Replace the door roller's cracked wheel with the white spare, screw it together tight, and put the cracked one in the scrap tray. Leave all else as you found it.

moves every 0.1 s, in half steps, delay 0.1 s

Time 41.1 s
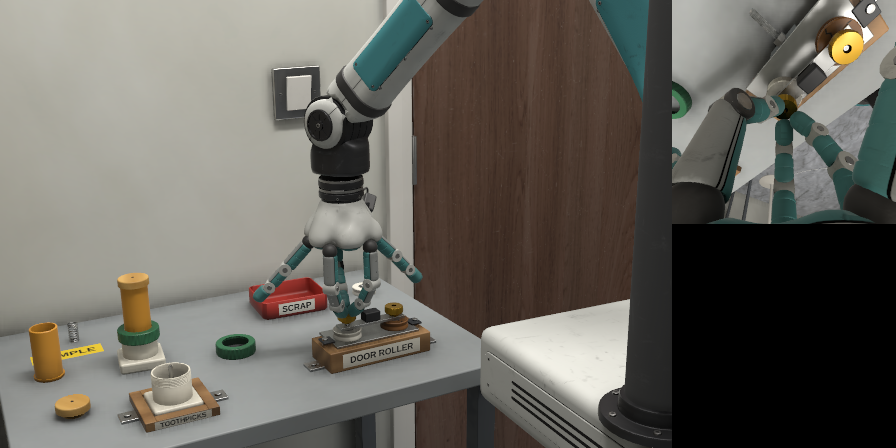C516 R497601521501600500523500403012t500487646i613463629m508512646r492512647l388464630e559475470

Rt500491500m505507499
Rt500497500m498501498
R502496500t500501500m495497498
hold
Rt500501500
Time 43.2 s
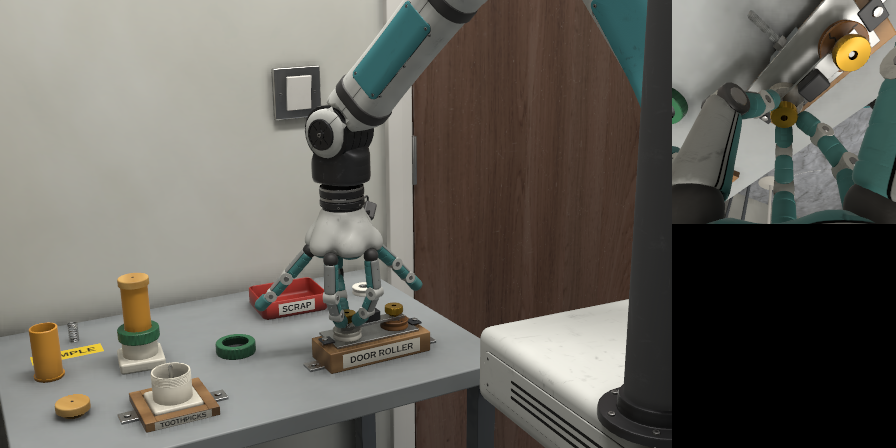C516 R498604521500600500523500403022t500481647i613463629m512516647r489515647l389464631e558475471

R502498498500492500500t500512494i494502505l506502505
R502496498500470500500i494502505m494492495r505493496l505502504
R502494500500456502500t500510495i494502505l503501503
R504494500498460502500t500512494i494502505m494490495r505492496l502500501
R504494498500474500500t500513493i494502504m493489494r506490495
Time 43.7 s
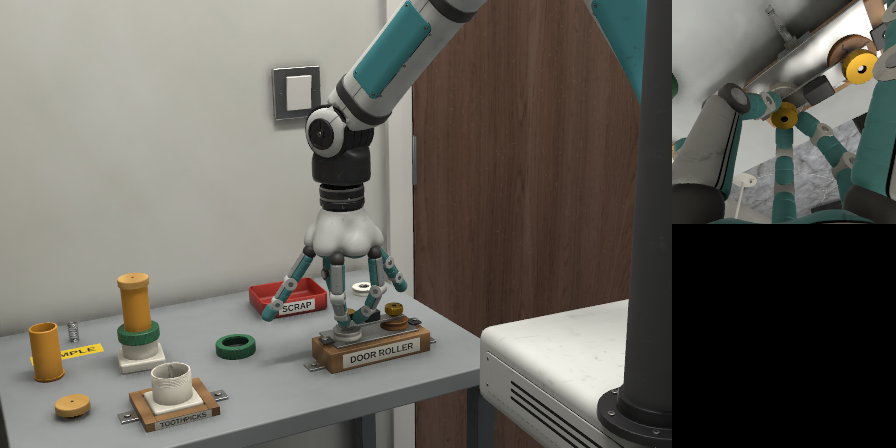C516 R498603522500600500545500411020t500482646i604466637m511515646r490515646l399468639e558475471

R502494498500488500500t500515492i494502504m492488493r507489494l502500501
R502492498t500511494i494502504m494491495r505492495l504502503
R502488500t500510495i493502504r504493496l505502503
R502484500i495502503l503501502
R502484500
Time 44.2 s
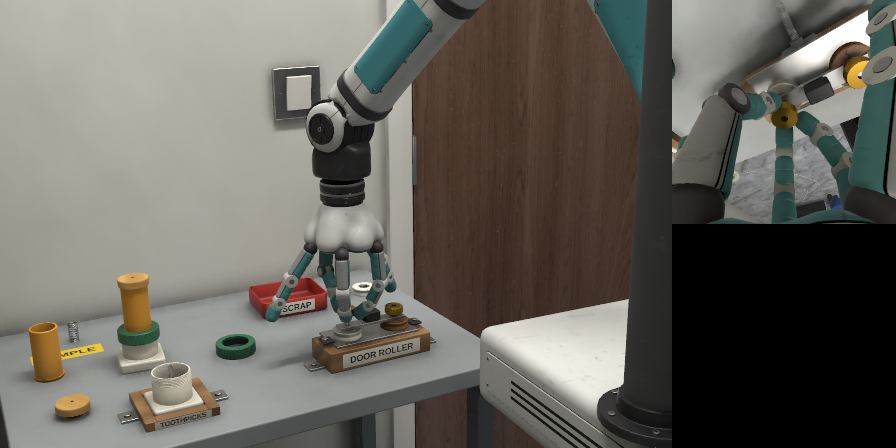C516 R498601521500600500552500415020t500482646i594469643m511515647r490515646l404469642e559475471

R502486500i497501501l502500501
Rl501500500
hold
Ri498501501m495492495l501501500
Rl503501501
R500492496500502500500l504501502
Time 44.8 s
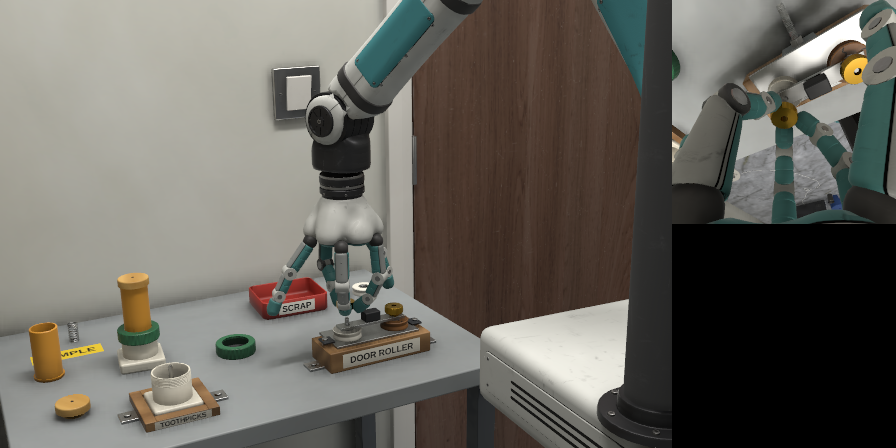C516 R498599522500600500552500415020t500482646i590471644m511515647r490515646l406469643e560474470

R493482491500510500500l504501502
R480478480500524500500
R460486462500546500500
R442498448500564500500t500512493m494491495r505491495
R433510441500572500500t500514492m493490494r506490494
